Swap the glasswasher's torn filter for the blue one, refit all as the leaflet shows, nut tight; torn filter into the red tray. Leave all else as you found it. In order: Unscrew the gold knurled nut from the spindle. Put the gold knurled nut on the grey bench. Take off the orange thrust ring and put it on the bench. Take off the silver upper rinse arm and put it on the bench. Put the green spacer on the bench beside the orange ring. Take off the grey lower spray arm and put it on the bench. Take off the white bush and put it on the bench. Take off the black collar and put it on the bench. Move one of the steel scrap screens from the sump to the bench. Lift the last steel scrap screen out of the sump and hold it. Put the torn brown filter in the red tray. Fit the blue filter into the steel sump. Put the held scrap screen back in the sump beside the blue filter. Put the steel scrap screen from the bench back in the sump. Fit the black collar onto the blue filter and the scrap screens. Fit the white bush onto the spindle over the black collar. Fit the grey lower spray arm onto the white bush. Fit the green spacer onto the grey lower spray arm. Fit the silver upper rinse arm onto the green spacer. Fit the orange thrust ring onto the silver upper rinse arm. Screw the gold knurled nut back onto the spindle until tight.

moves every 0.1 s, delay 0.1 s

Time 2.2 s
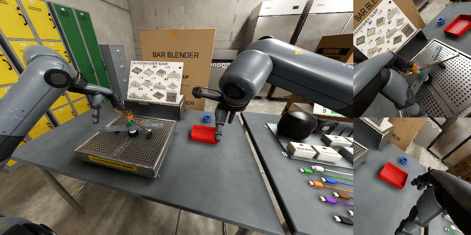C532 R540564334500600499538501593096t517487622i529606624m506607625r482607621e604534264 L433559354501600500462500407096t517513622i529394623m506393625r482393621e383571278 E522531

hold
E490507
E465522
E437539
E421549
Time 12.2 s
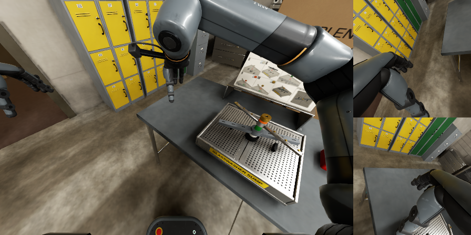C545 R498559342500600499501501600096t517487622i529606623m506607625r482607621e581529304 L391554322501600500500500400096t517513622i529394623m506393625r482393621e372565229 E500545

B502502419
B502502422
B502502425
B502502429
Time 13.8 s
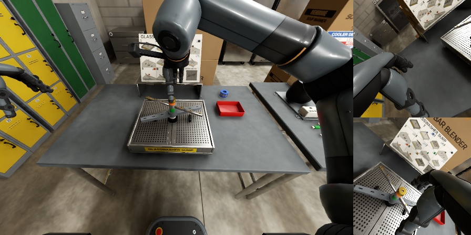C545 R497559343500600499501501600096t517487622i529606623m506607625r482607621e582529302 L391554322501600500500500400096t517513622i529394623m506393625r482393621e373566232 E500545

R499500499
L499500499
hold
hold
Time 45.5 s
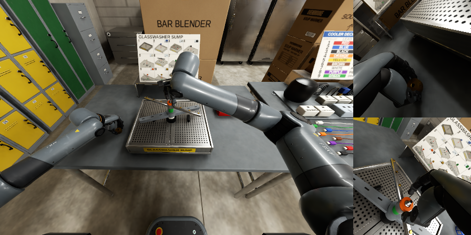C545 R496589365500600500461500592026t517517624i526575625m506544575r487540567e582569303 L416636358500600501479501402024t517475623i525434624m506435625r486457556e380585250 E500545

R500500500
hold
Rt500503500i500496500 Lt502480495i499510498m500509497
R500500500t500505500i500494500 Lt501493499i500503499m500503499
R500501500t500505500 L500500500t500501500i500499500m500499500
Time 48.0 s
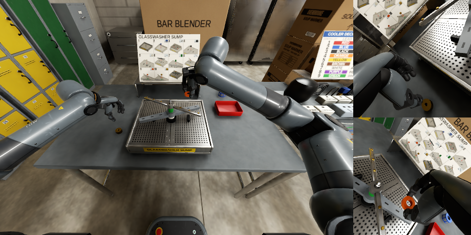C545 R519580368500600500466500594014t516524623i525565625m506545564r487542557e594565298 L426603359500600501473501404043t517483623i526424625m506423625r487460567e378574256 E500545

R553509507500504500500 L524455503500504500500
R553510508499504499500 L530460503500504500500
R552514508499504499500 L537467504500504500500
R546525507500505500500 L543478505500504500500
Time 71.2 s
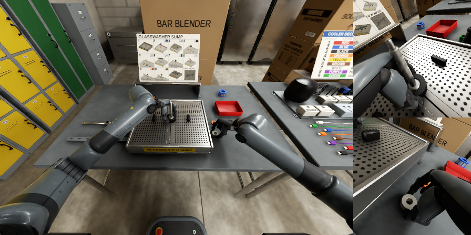C545 R558636351471595495485501599019t517523623i526572625m506545564r486543556e617591249 L493615365529595486455500411052t517488624i527419625m506420625r487460567e413599284 E500545

Rt501490500i501507499m500499504r500498504 Li500501500m500502500
Rt500489500m500499507r500497506 Lt501487499i500505500m500505499r500500498
Rt500489500i500504500m500499507r500498507 Lt502478497i499509499m500509498r500500497
Rm500500506r500499506 Lt502476495i499511498m500511497
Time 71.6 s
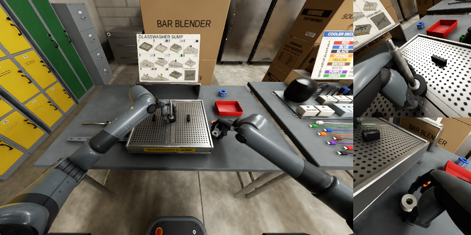C545 R558636351470595495485501599029t517515623i526578624m506544569r487541561e617591248 L493615365529595486455500411049t517487624i527420625m506421625r487460566e413599284 E500545

Rm500500504r500500504 Lt502475495i499513498m500513497r500500497
R500500500m500500503r500500503 Lt501476495i499513498r500500497
R500498500t499495500i500503500 L500498500m500513497
R500486500t499489500i501509500m500500501 L500490500r500500497
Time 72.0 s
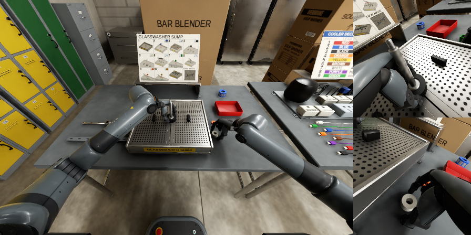C545 R558636350470595495486501599034t517511623i526578625m506543574r487540566e617591248 L493615365529595486455500411048t517485624i526421625m506421625r487460562e413599284 E500545

R500472500t499488500i501514500 L500478500
R500466500501497500500t500487500i501517500 L500465500
R499467499502492499500t500487499i501514500 L500455500t503476495r500499498
R499470500502487498500t501489498i501514498 L500451500
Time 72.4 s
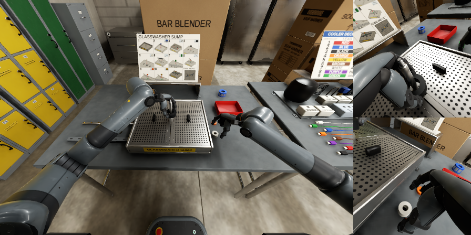C545 R558625350471596495482500598056t516496623i528595625m506543574r487540566e619587249 L494604365529595486455500410048t516485623i526421625m506421625r487460559e413596287 E500545

R498473501502484497500t501493499 L500450500
R494476502503482497500 L499449500r500499498
R490480503503482497500 L496452501
R487485504503482497500 L480467507500499500500
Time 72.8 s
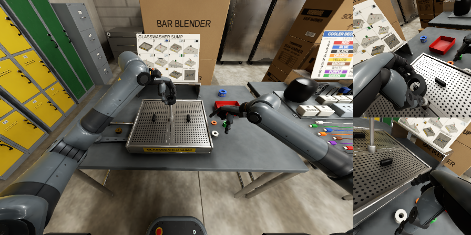C545 R556614351477597493458497591071t517487622i529605623m506543575r487540566e621580254 L493582365529595486455501411048t517485623i526421625m506421625r487458557e414587295 E500545

R484489505503482497500 L463485514500497500500
R480491506503482497500 L453501517500496500500
R477493506503482497500 L451512518500496500500
R476494507503482497500 L452519518500496500500
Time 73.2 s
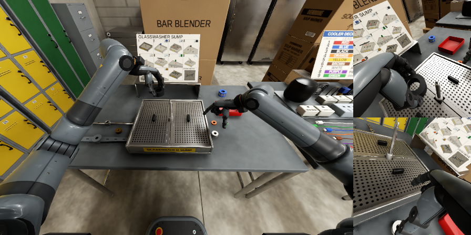C545 R549609353484598491435496576071t517487622i529605623m506543575r487540566e618579263 L477577371530595487460500409048t517485623i526421625m506421625r487458556e410582295 E500545

R476495507503482497500 L454524517500496500500
R475496507503482498500 L456528516500496500500
R475497507504482498500 L456530516500496500500
R475497507504482497500 L457530516500496500500
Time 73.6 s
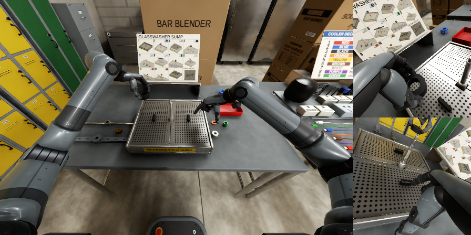C545 R539607357489599492416495554071t517487622i529605623m506543575r487540566e612580275 L457588379531595489465500406048t517485623i526421625m506421625r487458556e404585289 E500545

R475497507503482497500 L457529516500496500500
R475498507503482497500 L457530515500496500500
R475499507503482497500 L457530516500496500500
R476498507504483497500 L458531516501495500500
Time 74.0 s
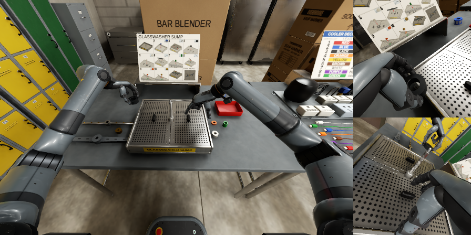C545 R528606360496600495404497528071t517487622i529605623m506543575r487540566e603580286 L438602386532594490471500404048t517485623i526421625m506421625r487458556e401587285 E500545

R477498506504484497500 L459532515501495500500
R481499504502486498500 L461535513500496501500
R487499503502490498500 L465535513500496501500
R494500502 L473529510
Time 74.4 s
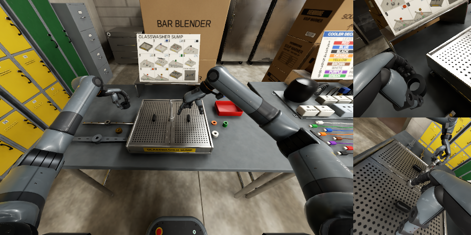C545 R519606363500600499400500505071t517487622i529605623m506543575r487540566e593578295 L420617393532594492477500403048t517485623i526421625m506421625r487458556e401587285 E500545

R499500500500499500500 L482520507501498500500
L491509504
L497502500500499501500
R500499500
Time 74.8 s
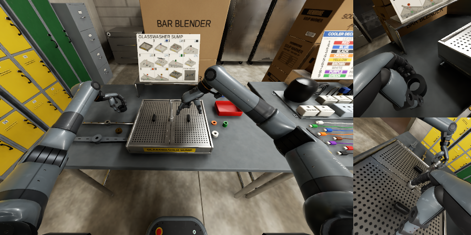C545 R518606363501600499400501503071t517487622i529605623m506543575r487540566e591577296 L413625396533594494479501402048t517485623i526421625m506421625r487458556e403586287 E500545

hold
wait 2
Rm500501508
Rm500509528
Rm500535545
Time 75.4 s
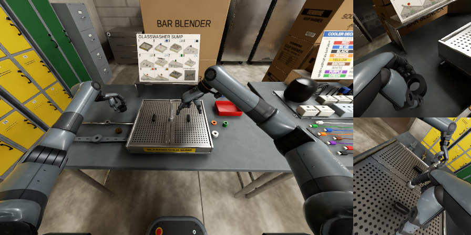C545 R518606363501600499400501503071t517487622i529605623m506543576r487540566e591577296 L413625395532594494480500402048t517485623i526421625m506421625r487458556e403586287 E500545

Ri500501500m500557540
Rm500548523
Rm500531504
Rm500514500
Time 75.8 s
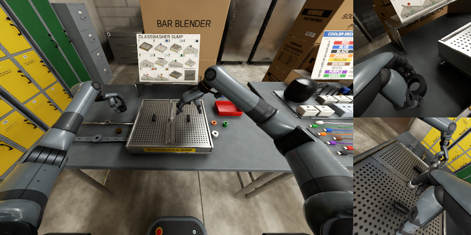C545 R518606363501600499400501503096t517487622i529607623m506593625r487540566e591577296 L413625395532594494480500402048t517485623i526421625m506421625r487458556e403586287 E500545

Rm500508499
Rt500504501i500496501m500494500 L500503500
Rt500509502i499490502m500488500 L501512500
Rt500511501i499489501m500488500 L501519500
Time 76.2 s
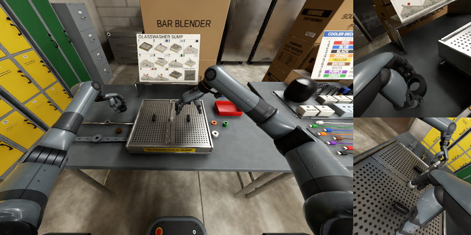C545 R518606363501600499400501503096t517488622i529606624m506605625r487540566e591577296 L413625395532594494480500402048t517485623i526421625m506421625r487458556e403586287 E500545

Rt500513501i499487500m500488500 L500520500
Rt500512500i499490500m500488500 L500516500
Rt499512500i499489500m500488500 L500513500
Rt499512500i499488500m500488500 L500510500
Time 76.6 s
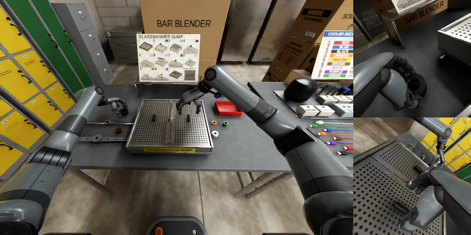C545 R518606363501600499400501503070t517502624i528590625m506588625r487540566e591577296 L413633395532594493480500402048t517485623i526421625m506421625r487458556e405588287 E500545

Rt500511500i499489500m500488500
Rt500510500i499489500m500488500
Rt500509500i499489500m500495500
Rt500509500i499494500m500496500
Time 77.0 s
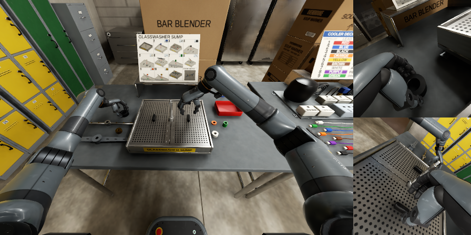C545 R518606363501600499400501503043t517516624i526577625m506573625r487540566e591577296 L413636396532594494480500402048t517486623i526421625m506422624r487458556e406589288 E500545

Rt500503500i500496500m500498500
Rt500504500i500498500
Rt500503499i500496499m500497499
Rt500501500i500499500m500499500
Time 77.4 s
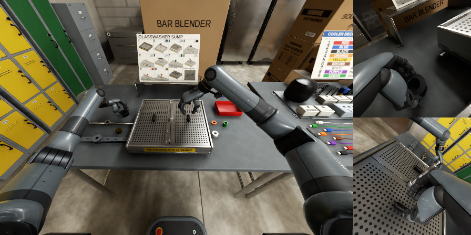C545 R518606363501600499400501503030t517523624i526569625m506569625r487540566e591577296 L413636395532595494480500402048t517486623i526421625m506422624r487458556e406589288 E500545

Rt500501500
Rm500501500
hold
R500503500
R501510501500500501500
R501517501
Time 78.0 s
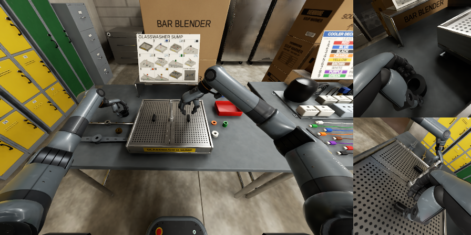C545 R518607363500600499400500503027t517525624i525568625m506569624r487540566e591577296 L413636395532595494480500402048t517486623i526421625m506422624r487458556e406589288 E500545

R501518501
R500517500
R499514500
R500511500
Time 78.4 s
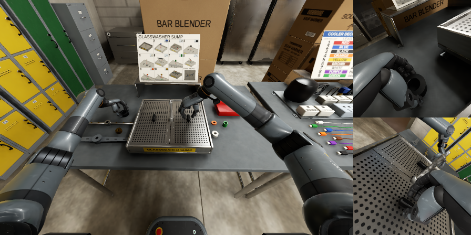C545 R518614364500600499400500503027t517525624i525568625m506569624r487540566e591580295 L413636395532595494480500402048t517486623i526421625m506422624r487458556e406589288 E500545

R500505500
R500501500501500500500
hold
hold
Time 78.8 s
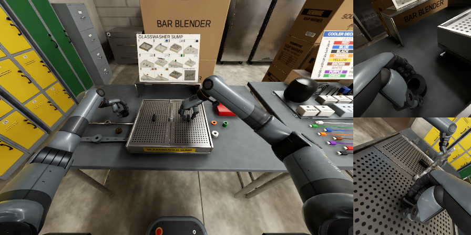C545 R518616364500600500400500503027t517525624i525568625m506569624r487540566e591582294 L413636395532595494480500402048t517486623i526421625m506422624r487458556e406589288 E500545

R500500500t500505500i499494500m500496501 Lt501485498i500508499m500508498r500499500
L500499500t500497500i500501500m500501500r500499500
R500501499t500505500i499494500m500495500 Lt500501500i500499500m500499500r500501500
Rt500505500i499493500m500494500 Lt500501500i500498500m500498500r500501500
Rt500505500i499494500m500494500 Lt500501500i500498500m500498500
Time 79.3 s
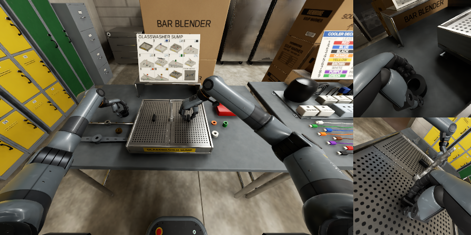C545 R518617363500600500400500503018t517529624i525563625m506565625r487540566e591582294 L413636395532594494480500402050t516487623i527420625m506421625r486458556e406589287 E500545

R500499500t500505500i499493500m500494500 Lt500502500i500497500m500498500
Rt500500499i500498499m500494499 Lt500507500i501493500m500493500r500501503
R500500500t501507498i499494498m500496498 Lr500501505
Rt502520493i499489495m500492495r500500498 Lt500504500i500496500r500501508
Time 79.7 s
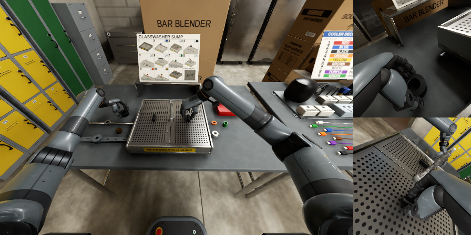C545 R518617363500600500400500503011t517531624i525559626m506559625r487540566e591582294 L413635395532594494480500402057t516490623i527416625m506417625r487459557e406589288 E500545

Rt504531487i499484493m500488493r500500497
Rt504533486i499483493m500487493 Lr500500505
Rr500500497
Rm500487493r500500497
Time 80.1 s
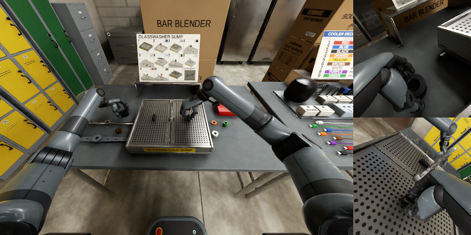C545 R518617363500600500400500503008t516533623i524557625m506558624r487540564e591582294 L413635395532594493480500402065t516494623i527412625m506412625r487460565e406589287 E500545

Lr500500501
Rr500500497
R500498500
hold
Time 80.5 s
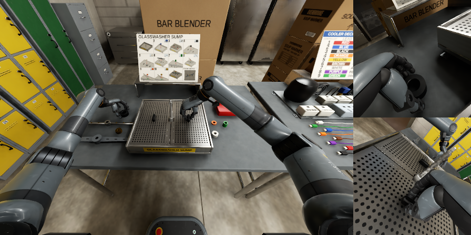C545 R518617363500600500400500503008t516533623i524558625m506558624r487541561e591582294 L413635395532594494480500402065t516494623i527412625m506412625r487460567e406589287 E500545

Ri499482493r500501498
hold
hold
R499494499t505531486r500501498 L501486499
R500488499 L501472499
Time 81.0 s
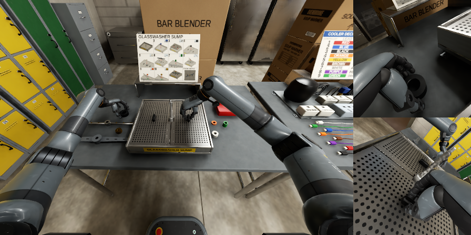C545 R518617363500600500400500503008t516533623i524558625m506558624r487541558e591582294 L413635395532594493480500402065t516494623i527412625m506412625r487460567e406589287 E500545

R500481499 L505466496501504500500
R501476499 L510467494502508501500
R507476497500504500500 L515472492503513502500
R515480495500508500500 L519477490503517503500
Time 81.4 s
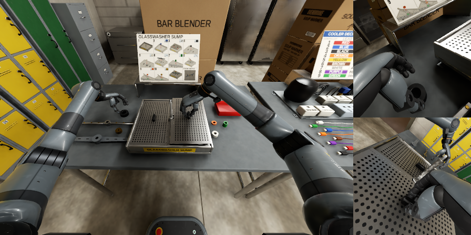C545 R518610363500600500400500503008t516534623i524558625m506558624r486542556e591579295 L415622394531595493474502403065t516494623i527412625m506412625r487460567e403587287 E500545

R524489492500513500500e524497484 L523479489503518503500
R529495491499516501500e529498477 L524481488504518503500
R531498490499517501500 L525484487504518503500
R531499490500518500500 L525487486503518503500
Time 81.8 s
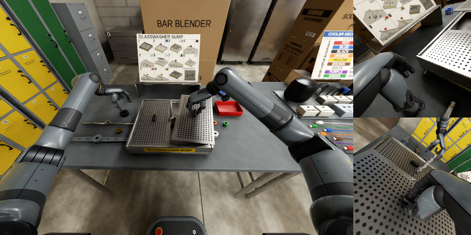C545 R528605360500600500402500521008t516534623i524558625m506558624r486542556e601578288 L424613390524597492449505414065t516494623i527412625m506412625r487460567e402585287 E500545

R531500490500518500500 L526490486503518503500
R531499490500518500500 L527493486503518502500
R531499490500518500500 L528494486503518502500
R532499490500517500500 L528494486503518503500
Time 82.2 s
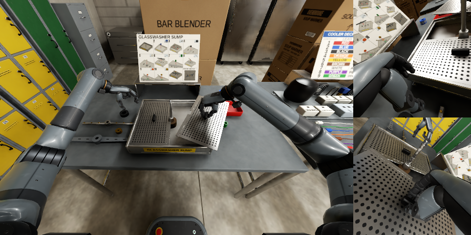C545 R541605356499600500412499547008t516534623i524558625m506558624r486542556e612577275 L436609383518598491427507431065t516494623i527412625m506412625r487460567e403585287 E500545

R532499489499517500500 L529495485503518503500
R531499489499518500500 L529496485504518503500
R531499490500518500500 L529497485504518503500
R531499490500518500500 L528497484503518503500
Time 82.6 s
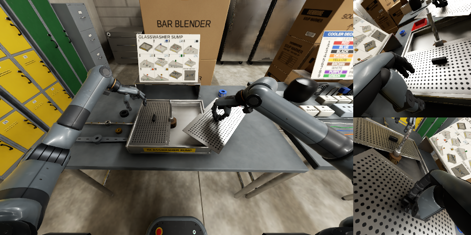C545 R555605351499600500428500569008t516534623i524558625m506558624r486542556e620574262 L448607377510599493411506455065t516494623i527412625m506412625r487460567e405586289 E500545

R531499490500518500500 L528497484503518503500
R531499490500517500500 L529498485503518503500
R531501490499517500500 L528498485503517503500
R531502490499518500500 L526499486503516502500
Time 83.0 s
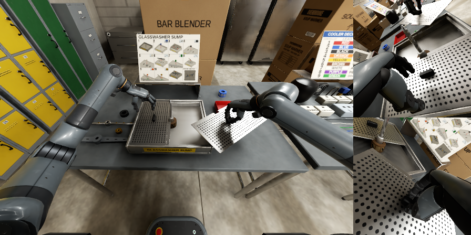C545 R569605347499600500450499586008t516534623i524558625m506558624r486542556e626569249 L461606370504600496402503481065t516494623i527412625m506412625r487460567e408586291 E500545

R531503489500518500500 L521499488503514502500
R531504489500518499500 L515499492502510501500
R531504490499518499500 L508499495
R530504490499517500500 L502500498500501500500
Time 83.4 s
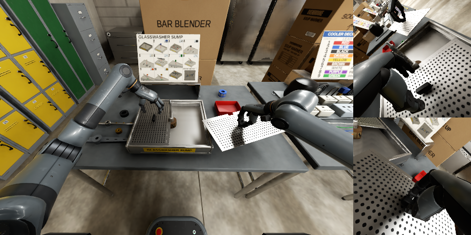C545 R583607342499600500475500597008t516534623i524558625m506558624r486542556e628566237 L470605366501600501400501502065t516494623i527412625m506412625r487460567e411586293 E500545

R530507490500517500500
R531510490500516499500
R533518489500509499500
R535526489
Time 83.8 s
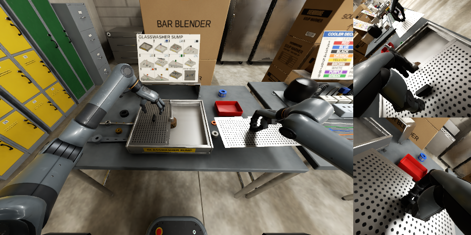C545 R596610338499600500501500600008t516534623i524558625m506558624r486542556e627569228 L471605365501600500400501503065t516494623i527412625m506412625r487460567e411586293 E500545

R529524491500501500500 L500500500
R519516493e498502490
R509507496t505531486i498481492m500487494r500501500
hold
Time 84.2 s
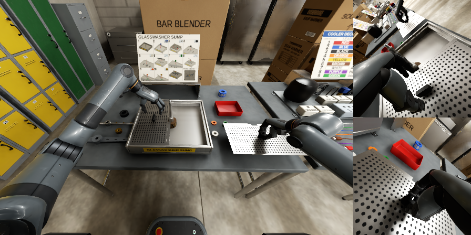C545 R608620334499600500504500600008t517534623i524558625m506558624r486542556e625573220 L470605365501600500400501503065t516494623i527412625m506412625r487460567e411586293 E500545

hold
hold
R499511500 Lt501497500i500502500m500503500
R499523500501500501500 Lt501491500i499508500m500508500
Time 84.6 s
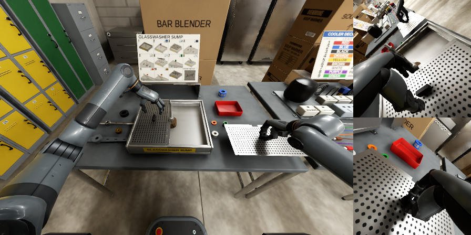C545 R609621333499600500504500600008t516534623i524558625m506559625r486543556e625572220 L471605365501600500400501503065t516494623i527412625m506412625r487460567e411586293 E500545

R500527500502500501500 Lt500488500i499511500m500512500
R499525500502500501500 Lt500488500i499511500m500512500
R499521500 Lt500490500i499512500m500512500
R499515500 L499501500t500492500i499506500m500505500
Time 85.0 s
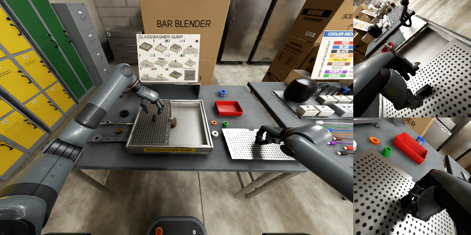C545 R609632333498600502504498600008t516534623i524558625m506559625r486543556e624577219 L471605365501600500400501503044t517483624i526423625m506423625r487460567e411586293 E500545

R500507500501500500500 L499508500t500498500i499506500m500505500
R500502499 L500515500t500498500
L500518500499500499500e498504497
L500517500t501490498i500506498m500505498r500500498
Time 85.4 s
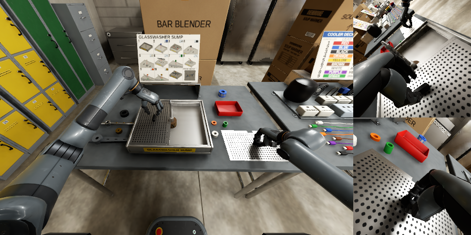C545 R609635334498600503504497600008t516534623i524558625m506558625r486543556e623580220 L471609365501600500400501503030t517477624i526431625m506431625r487460567e412587293 E500545

L500515500t500499500i500501500m500501500r500501500
L500512500t499500500i500499500m500499500r500500501
L500507500t499503501r500500501
hold
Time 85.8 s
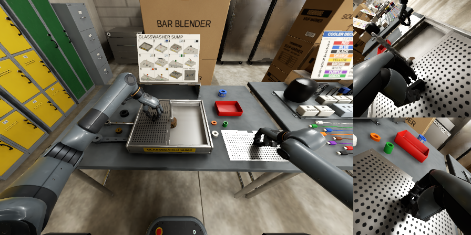C545 R609635334498600503504497600008t516534623i524558625m506558625r486543556e623580220 L471615365501600500400501503024t517474623i525433625m506433624r487460566e411589291 E500545

hold
hold
Rt503516494i499490496m500493497 Lt500494500i500505500m500505500
Rt499500500i500499500m500499500 L501500500
Rt500499500i500501500m500501500 Lt500494500i500505500
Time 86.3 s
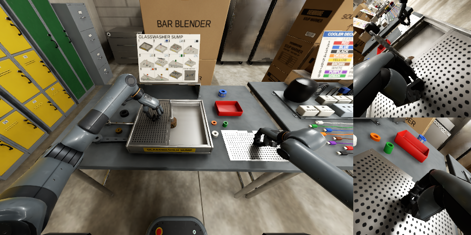C545 R609635334498600503504497600009t517533623i524558625m506559625r486543556e623580220 L471616365502600500400502503022t516473624i525434625m506434624r487460567e411589291 E500545

Rt500499500i500502500m500502500 L500500500t500495500i500505500m500505500
Rt500499500i500502500m500502500 Lt500495500i500505500m500505500
Rt500498500i500502500m500503500 Lt500501500i500505500m500505500
R500501499t500492500i501509499m500507500r500498504 Li499505500m500505500
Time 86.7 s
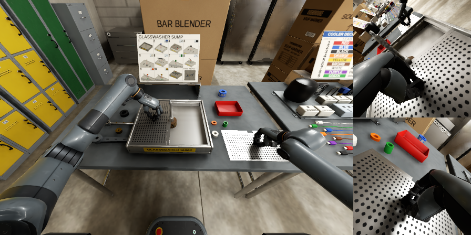C545 R609635334498600503504497600013t516532623i525561626m506561625r486543556e623580220 L471616365501600500400501503012t516468624i525440625m506439625r487460567e411589291 E500545

Rt501491500i501507499m500505500r500497506 Lt501492498i500503499m500502499
Rt501491500i500505499r500498507 Lt502479493i499508497m500507496r500500497
Rr500499506 Lt504467487i499512495m500511494
Rt500496501i500499500r500500504 Lt504467485i499515494m500513493r500500497
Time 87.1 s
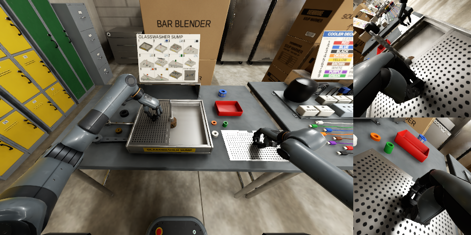C545 R609635334498600503504497600026t517525623i525568625m506566625r487540563e623580219 L471616365501600500400501503009t516467623i525441625m506441624r487460565e411589291 E500545

Rr500500503 Li499516493m500514493r500500497
Lr500500497
Rt500499501 Lt505469486r500500497
Lr500500497
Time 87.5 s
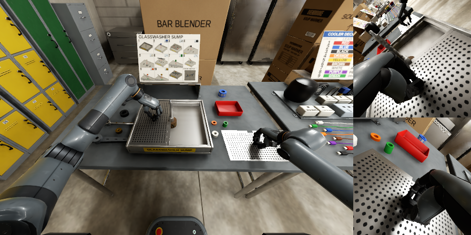C545 R609635334498600503504497600026t517524624i525567625m506566625r487540566e623579219 L471616365502600500400502503008t516465623i525441625m506441624r487460562e411589291 E500545

L501499500
Rt499500500 Lr500499497
hold
hold
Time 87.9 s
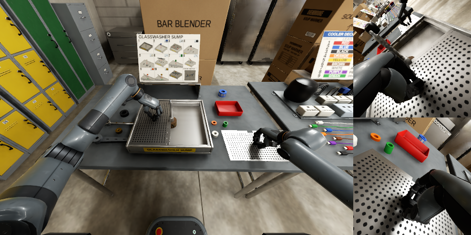C545 R609635334498600503504497600026t517524624i525567625m506566625r487540566e623579220 L471616365502600500400502503008t516465623i525441625m506441624r487459558e411589291 E500545

R501488500t499494500i501506500m500506500 L501494500r500499499
R500474500t499487500i501512500m500512500 L501489500
R496465500500499500500t500484500i502516500m500516500 L500481500
R490464502500499501500t501484500i502517500m500517500 L498476498
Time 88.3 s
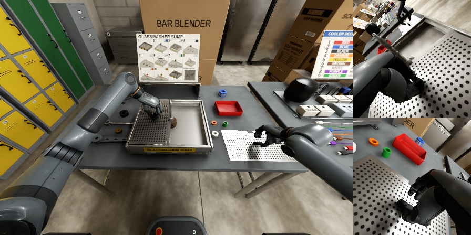C546 R609628334498600503504497600041t516517624i526575625m506574625r487540566e624577219 L471613365501600500400501503008t516465623i525441625m506441624r487458557e411589291 E500545

R475472508499497503500t501490500 L488476494
R461482513499495505500e505491524 L476480490
R453487516498494506500 L463488486
R451489516498493506500 L455496482
